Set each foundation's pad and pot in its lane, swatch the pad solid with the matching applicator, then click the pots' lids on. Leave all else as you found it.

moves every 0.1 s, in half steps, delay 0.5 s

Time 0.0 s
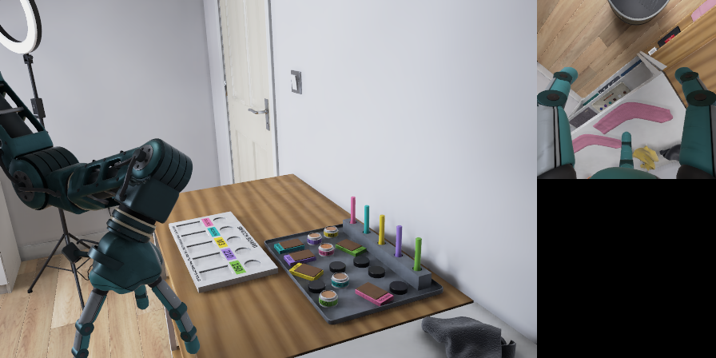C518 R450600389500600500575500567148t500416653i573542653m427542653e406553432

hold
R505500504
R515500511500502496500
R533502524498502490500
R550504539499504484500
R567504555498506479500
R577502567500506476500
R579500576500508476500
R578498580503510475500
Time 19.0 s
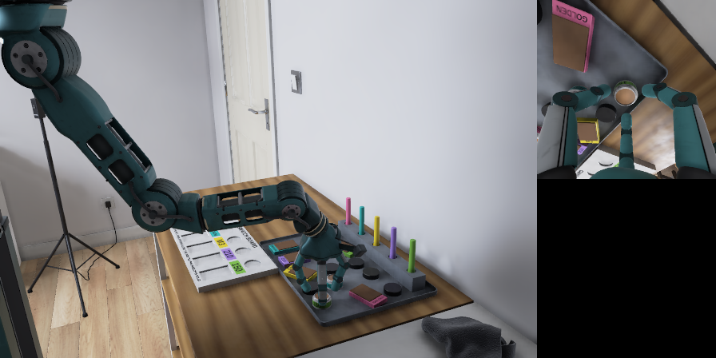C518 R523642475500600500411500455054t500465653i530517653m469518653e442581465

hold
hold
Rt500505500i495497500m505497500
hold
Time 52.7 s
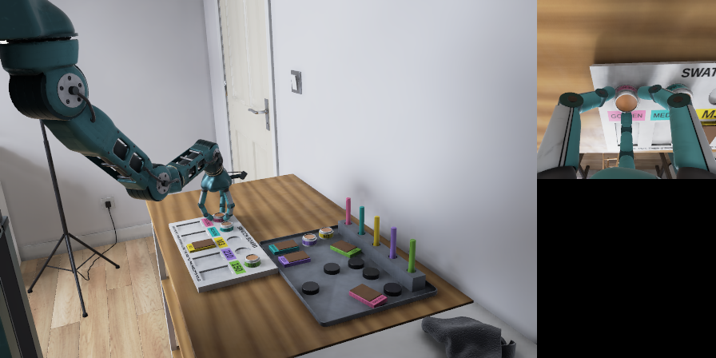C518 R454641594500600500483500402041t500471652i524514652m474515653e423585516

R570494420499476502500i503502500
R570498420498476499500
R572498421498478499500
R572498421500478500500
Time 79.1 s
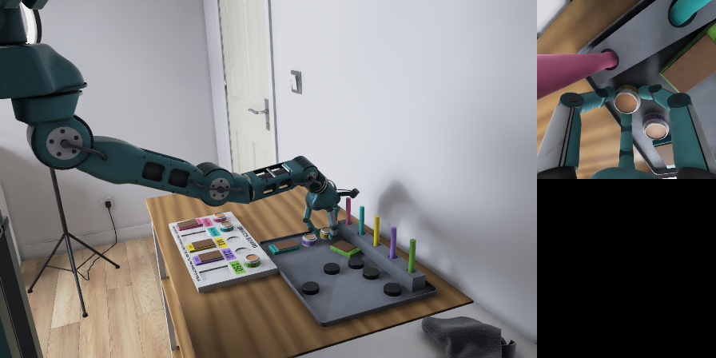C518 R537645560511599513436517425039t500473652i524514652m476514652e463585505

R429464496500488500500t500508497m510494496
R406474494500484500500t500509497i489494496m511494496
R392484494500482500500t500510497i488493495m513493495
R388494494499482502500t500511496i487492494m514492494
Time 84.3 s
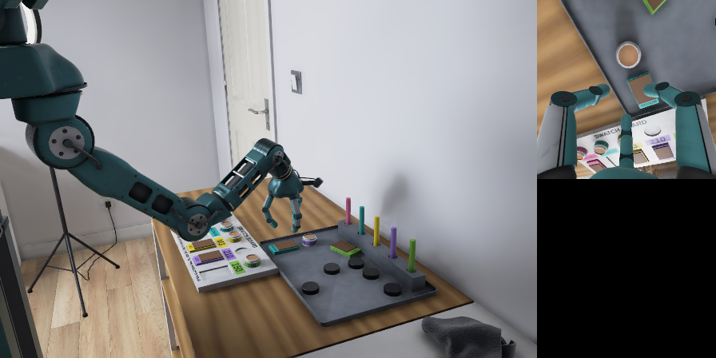C518 R513634552501600503441503419058t500463652i532519652m468519652e451602501

hold
hold
hold
R497506501t500502500i498499500m502499500
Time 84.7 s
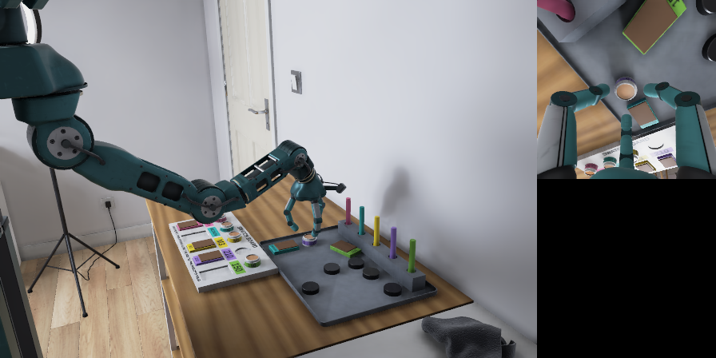C518 R523638550499600500435499424058t500463652i532519652m468519652e458594502

R496514500500502500500t500503500i497498500m503498500
R496522500t500507498i492496498m508496498
R496526500t500501500i499500500m501499500
R497526501t500498501i501501501m498501501
R500520500t500497501
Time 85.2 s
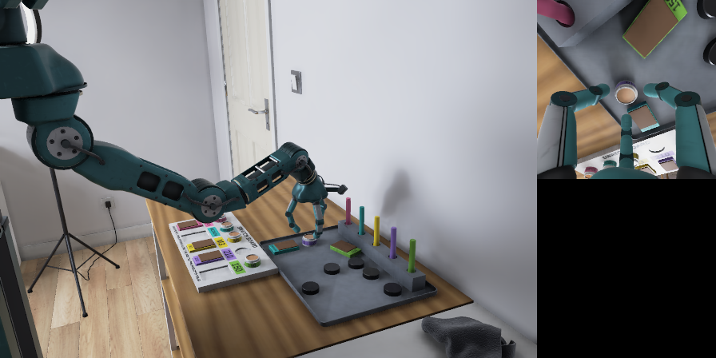C518 R524638550500600500435500424058t500463652i532519652m468519652e458594502

R500512500
hold
R500502500
hold
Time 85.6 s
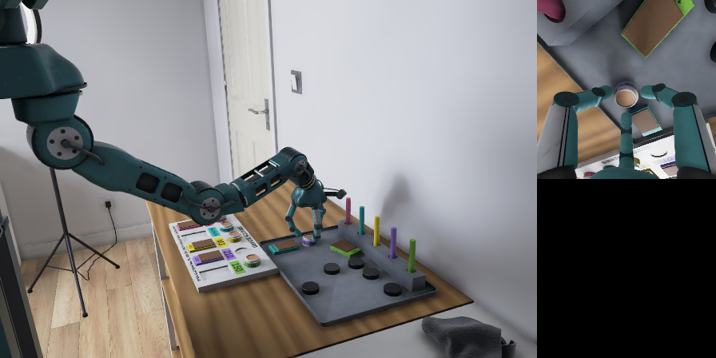C518 R523642550500600500435500424047t500468651i528516651m473516651e457596502

R500500500
hold
Rt500503500i497498500m503498500
Rt500505500i495497500m505497500
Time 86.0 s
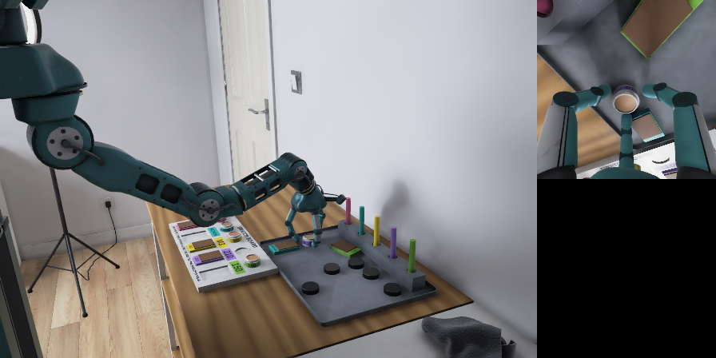C518 R523645550500600500435500424054t500465653i530517653m469518653e456596501

Rt500505500
Rt500505500i495497500m505497500
Rt500505500i495497500m505497500
Rt500505500i495497500m505497500
Rt500501499i499499499m502499499
Rt500505498i494496497m507496497
Rt500509496i489493494m512493494
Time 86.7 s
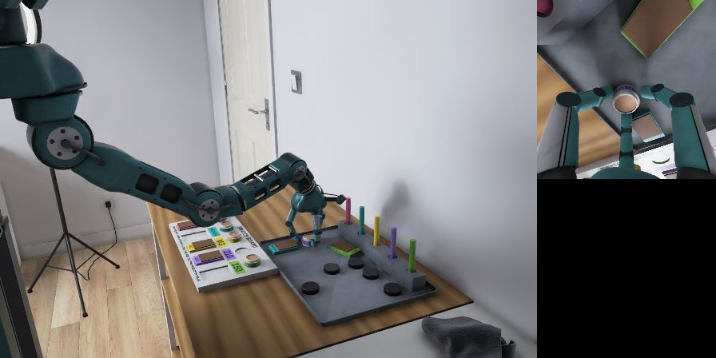C518 R523645550500600500435500424045t500469652i527515653m473515653e456596501

Rt500512496i486492494m515491493
R498498499t500511496
R495486497500498500500m514492494
R485474495500492500500
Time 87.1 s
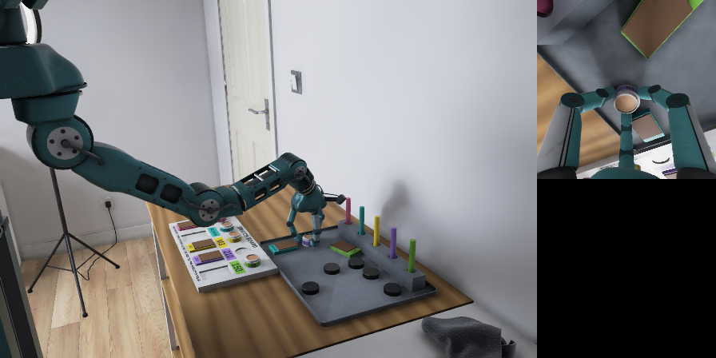C518 R523645550500600500435500424039t500472652i524514653m476514653e456596501

R453466487500482500500
R422466479500474500500
R399474475500470500500
R392482472500466500500
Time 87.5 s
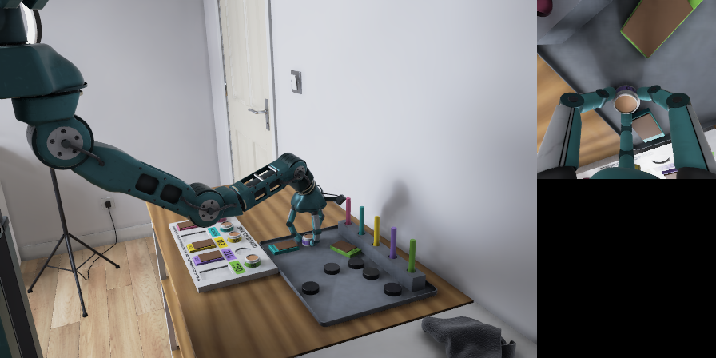C518 R522645550500600500435500424037t500473652i523513652m477513652e456596501

R390488471499466502500
R392492472499466502500
R400500473499468502500
R410506476497472503500m510494496
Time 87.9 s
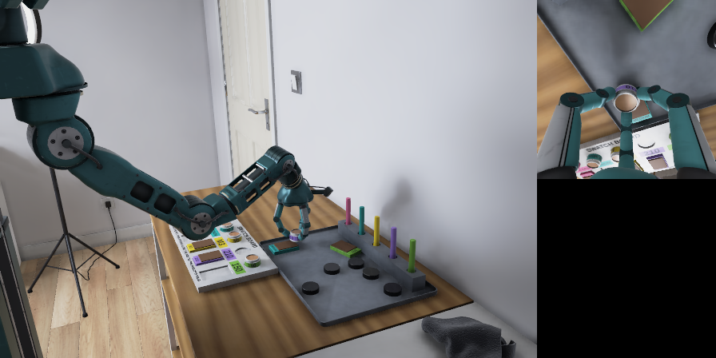C518 R511638547500600501446501416034t500474652i521512651m479512652e451603499

R431514481497480503500
R454518490499488502500
R477516494499494502500
R492510498
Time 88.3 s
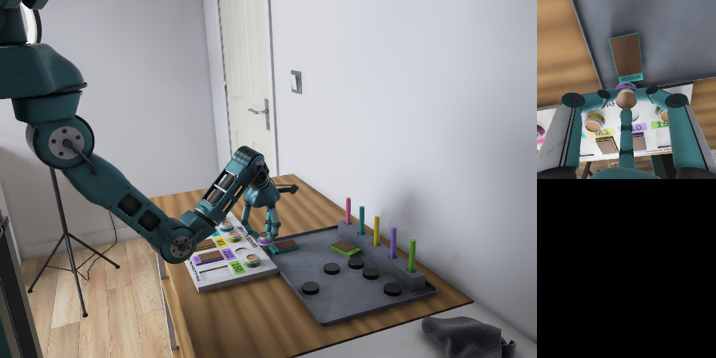C518 R486636541501600501471501404030t500476651i520512651m480512651e436616491

hold
R500502500
hold
hold
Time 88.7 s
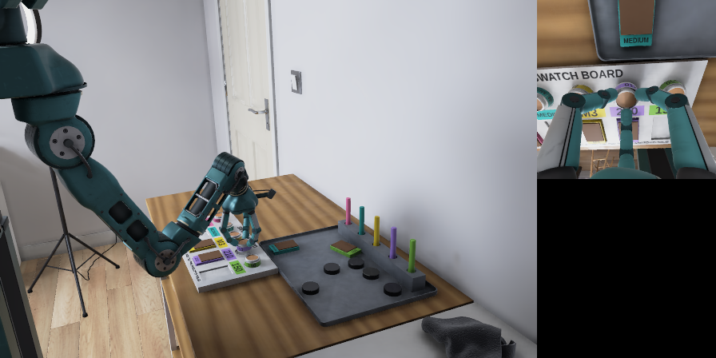C518 R475639538501600500481500402030t500476651i520512651m480512651e430621488

R498502499
R496506500
R494510499502500501500
R494514499i490493495
R494516499i490493496m509494496
R494520499i490493496m508494496
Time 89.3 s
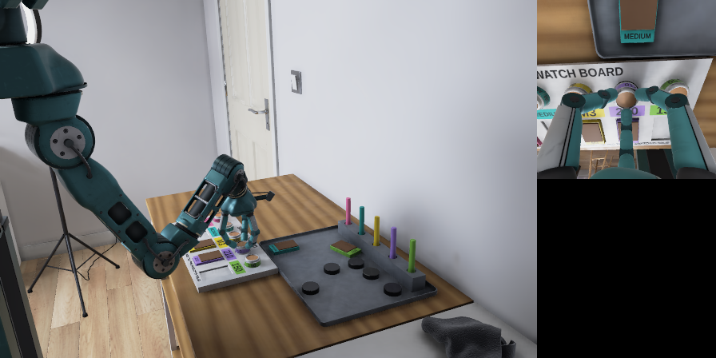C518 R475640538500600500481500402030t500476651i520512651m480512651e429621488

Ri490493496m508495497
R494520499m510495496
hold
hold
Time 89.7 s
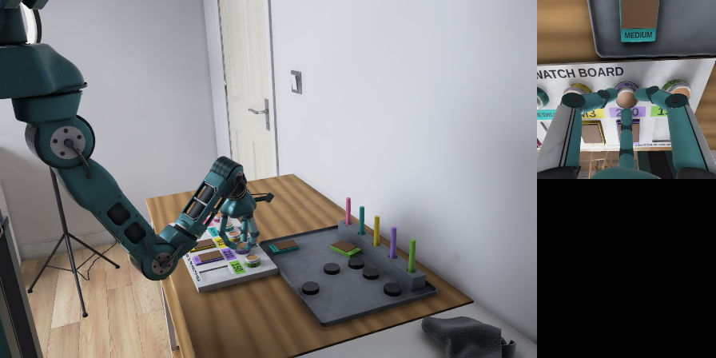C518 R475641538500600501481501402030t500476651i520512651m481511651e428621487

R494518499
R494516499
R495510497
R495506497
R495510497
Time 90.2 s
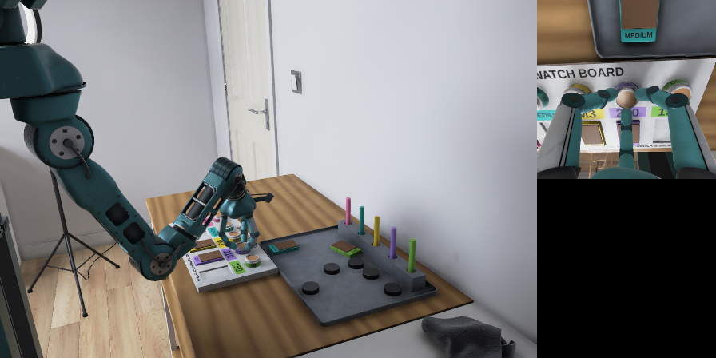C518 R475641538501600501481501402030t500476651i520512651m481511650e428621487

R495514497
R495516497
R495520497
hold
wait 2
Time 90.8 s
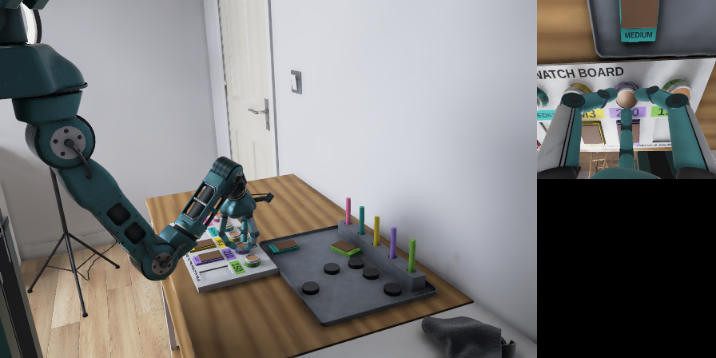C518 R475641538501600500481501402030t500476651i520512651m481511650e428621487

R495518497
R495516497
R495510497
R495506497
R495510497
R495514497
R495516497
R495520497
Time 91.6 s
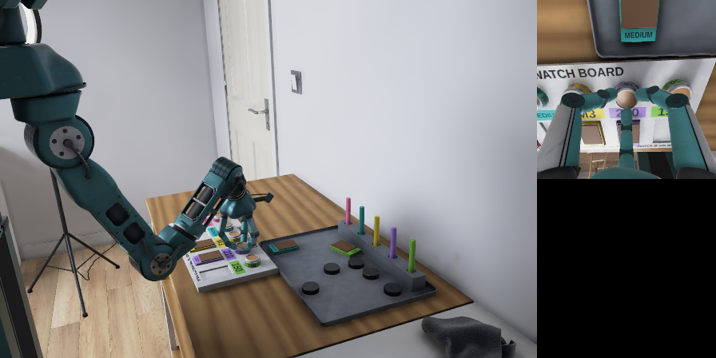C518 R475641538501600501481501402030t500475651i520512651m481511650e428621487

hold
hold
hold
R498514499t500504498i494497498m505497498
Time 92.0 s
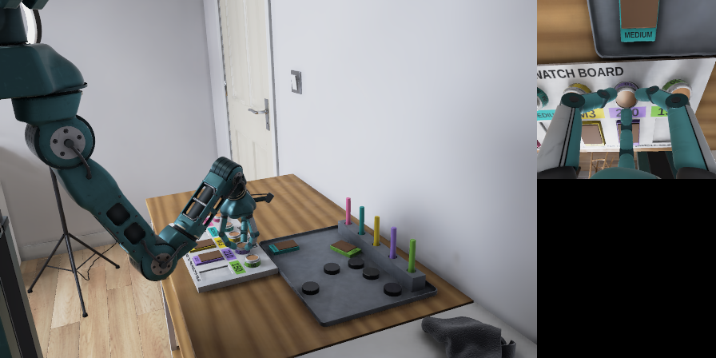C518 R475641538501600501481501402030t500475651i520512651m481511650e428621487

R503508499t500499500i499500500m501500500
R505504498i501500500m499500500
R504502500t500499500i502501500m499501500
R504500500t500498500i502501500m498501500
Rt500497500i503501500m498501500
Rt500491500i508505501m490506501
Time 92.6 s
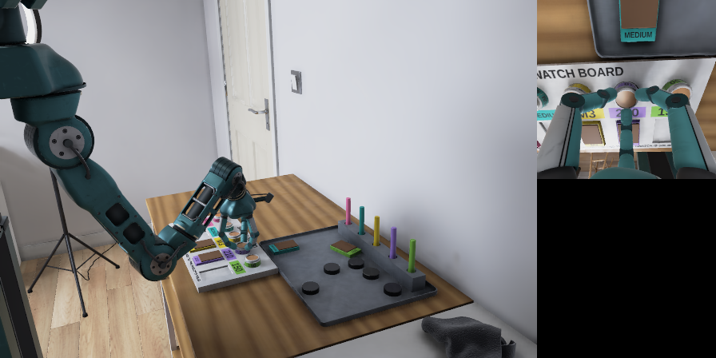C518 R475641538501600501481501402030t500475651i520512651m481511650e428621487

R500498500t500489500i510506501m487508501
R500494500i509505501m489506501
R500492500t500496501m494503501
R500492500i503502501
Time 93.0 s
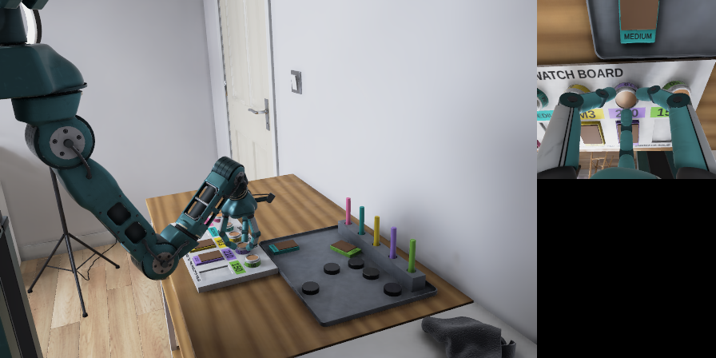C518 R475641538500600500481500402034t500473652i522513651m479512651e429621487

R500494500t500499501
R500496500
hold
hold
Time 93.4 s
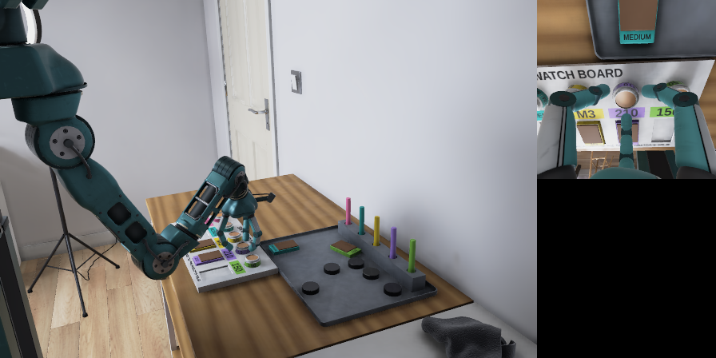C518 R476640538500600500481500402059t500462652i532518652m467519652e430621487

hold
R502492501500496500500t500498500i502501500m498501500
R504482500500490500500
R517476501500480500500
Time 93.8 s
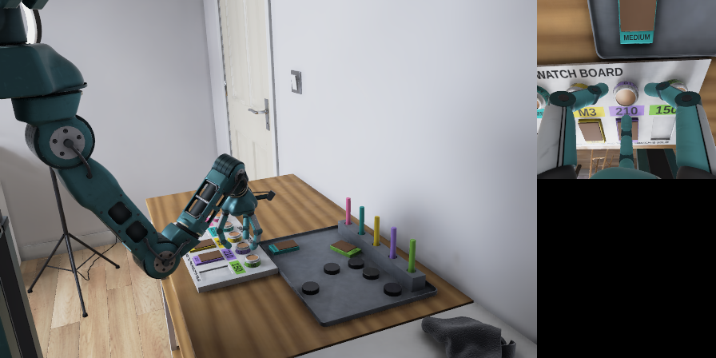C518 R475639538500600500481500402062t500461653i534519653m466520652e430621488

R531476505500470500500
R542482509500466500500
R549488509500464500500
R551494508500464500500
R551498508500462500500
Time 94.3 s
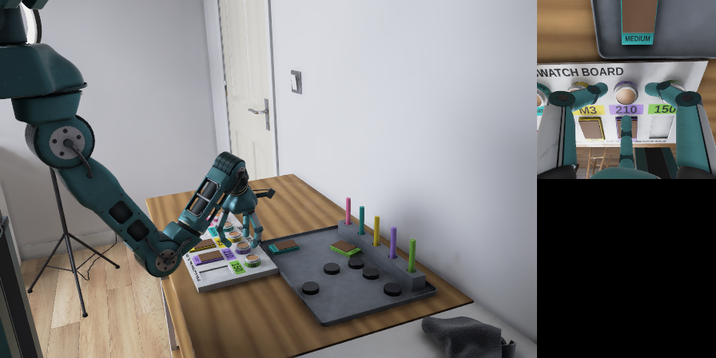C518 R476637538500600500486500401065t500459653i535520653m465520652e433619489

R550500510500462500500
R550502510500464500500
R551504508501464498500
R550506510501464498500
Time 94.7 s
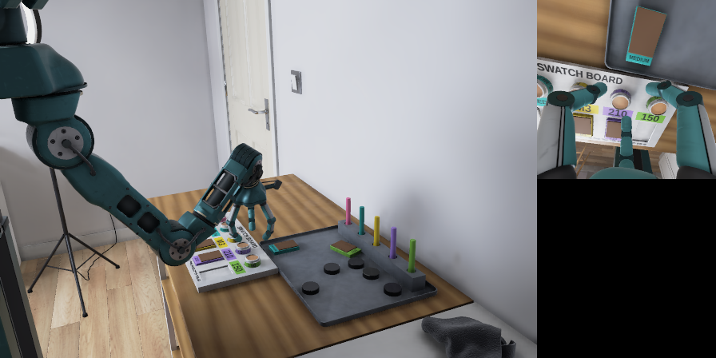C518 R484633539500600500507500400066t500459653i535520653m464521652e441614492

R545510508500466500500
R539512507500470500500
R529514505501478498500
R520514505501484498500
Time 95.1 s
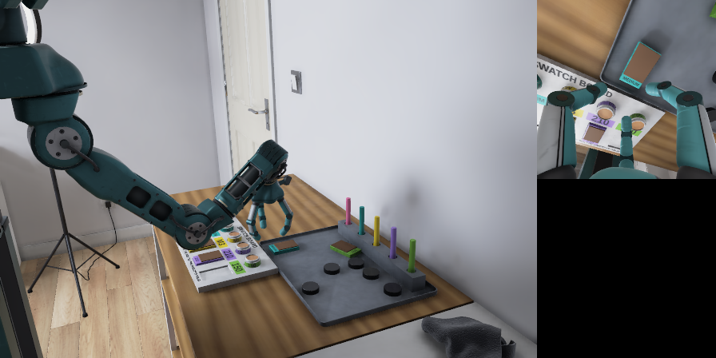C518 R496633541499600500537500407066t500459653i535520653m464521652e453603495

R510514502
R504510500
hold
hold
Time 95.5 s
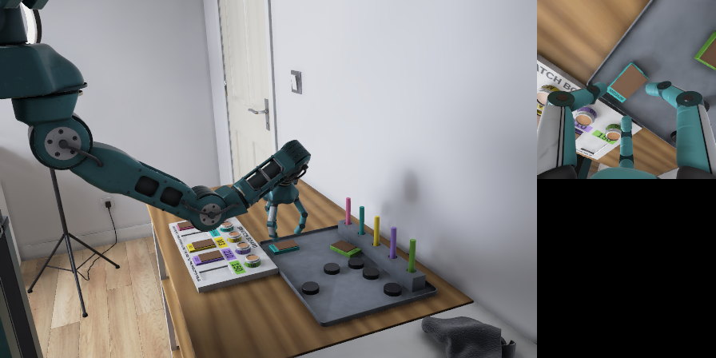C518 R505636543500600500558500419066t500459653i535520653m464521652e460594498

hold
R499506502
R499514502
R499526502
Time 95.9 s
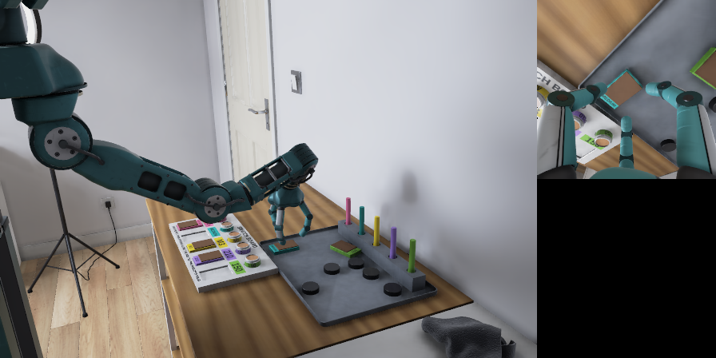C518 R507638543500600500562500422066t500459653i535520653m464521652e461593498

R501532503
R501530503
R500522500
R500514500
R500508500
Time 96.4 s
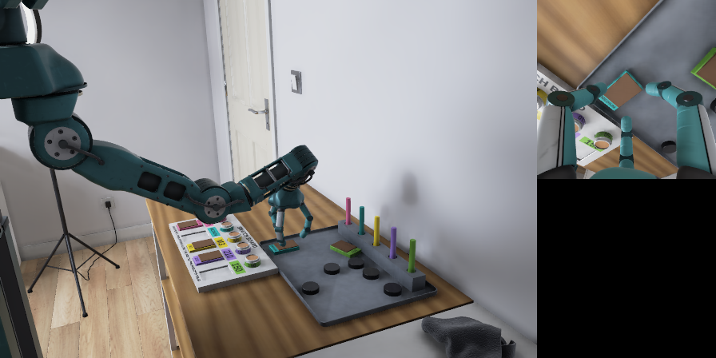C518 R507640544500600500562500421066t500459653i535520653m464521652e461593498

hold
hold
hold
Rt500506500i496497500m504498500
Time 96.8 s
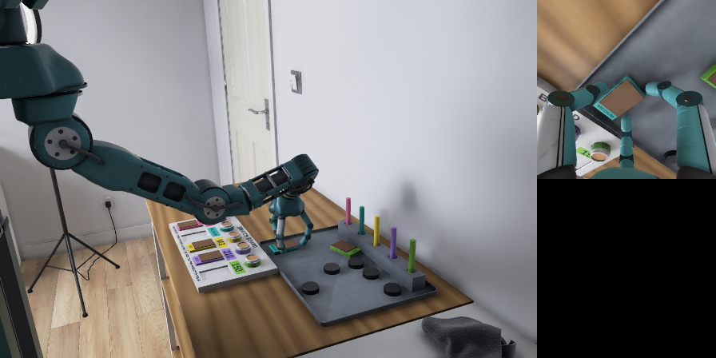C518 R507645544500600500562500422066t500459653i535520653m464521652e461594498

hold
Rt500506500i496497500m504498500
Rt500506500i496497500m504498500
Rt500506500i496497500m504498500
Rt500500499i496497500m500500501
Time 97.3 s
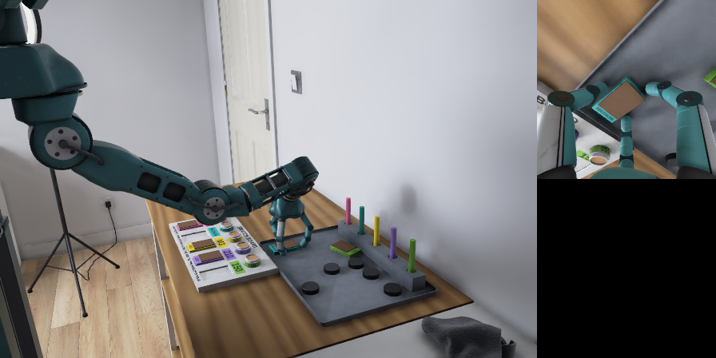C518 R507647544500600500562500422064t500460653i535520653m465520652e461594498

Rt500499499i496497500m500500499
Rt500507498i494497498m507496498
Rt500513497i489494496m514492496
Rt500517495i485491494m518489494
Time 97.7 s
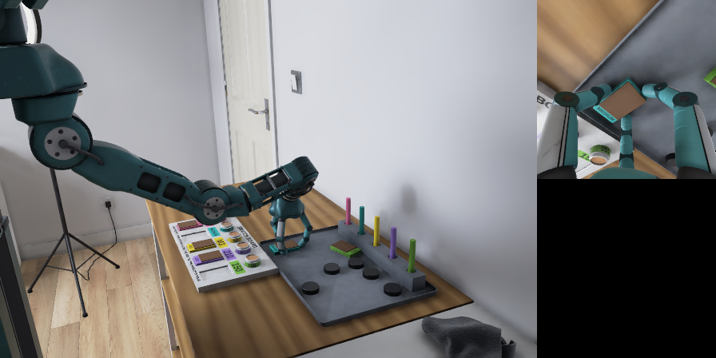C518 R507647544500600500562500422054t500466653i530517652m468518653e461594498

R498492499
R496476500500504500500i486492494
R480460506500506500500m516490494
R452448518500506500500m516490494
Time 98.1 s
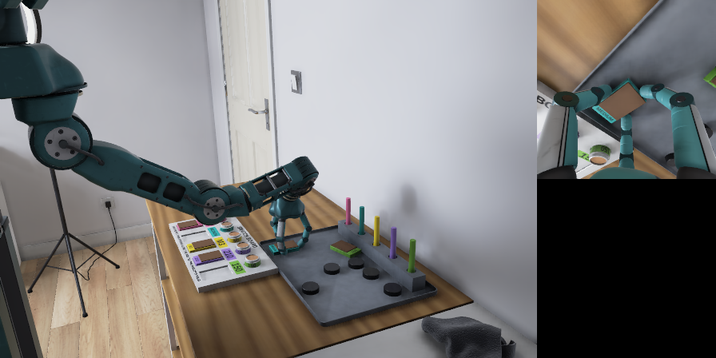C518 R507647544500600500562500422050t500467652i527516652m469518652e461594498

R424450526
R403466532497502501500
R394484534m516489494
R392494534m516489494
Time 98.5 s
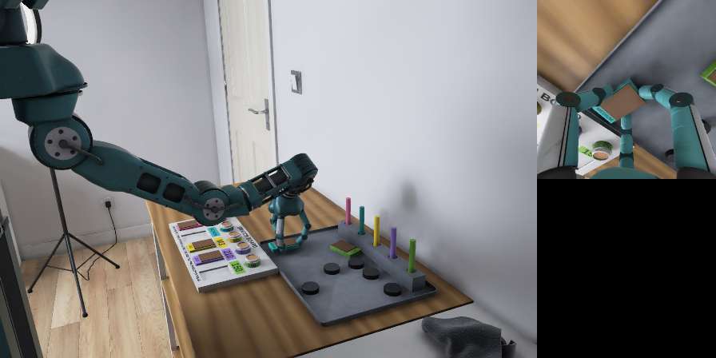C518 R507643544500600500561500420048t500468652i526515652m470517652e460594498

R394500534m516489494
R393502536502498501500m516489494
R393502536502496501500m515489494
R393502536500496500500m515489494
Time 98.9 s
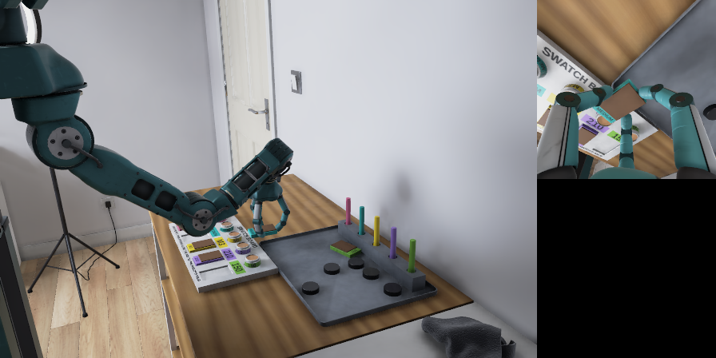C518 R487635551500600499559499419048t500468652i526515652m470517652e449604501

R398506534499494502500m515489494
R409512530m515488494
R426518523501496503500m515488494
R448522518i487492495m515488494
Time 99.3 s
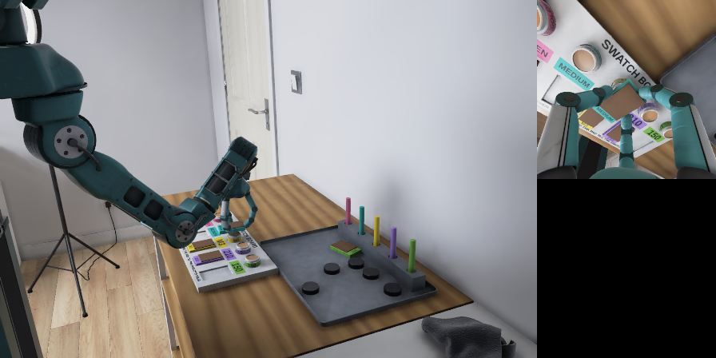C518 R464635558501600500560499420048t500468652i526515652m470517652e436611503

R471520511500498500500i487492495m515488494
R487512505i487491495m515488494
R497506501i487491495m515488494
Ri487491494m515488494
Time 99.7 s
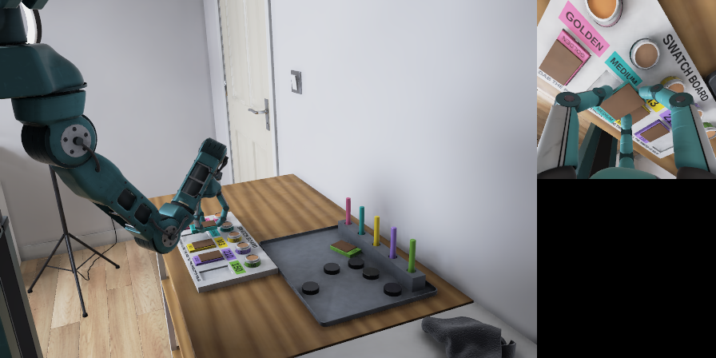C518 R445637564500600499562500422048t500468652i526515652m470517652e425615504

Ri487491494m515487494
R500500500i487491494m515487494
Ri487491495m515487494
Ri487491495m514487494
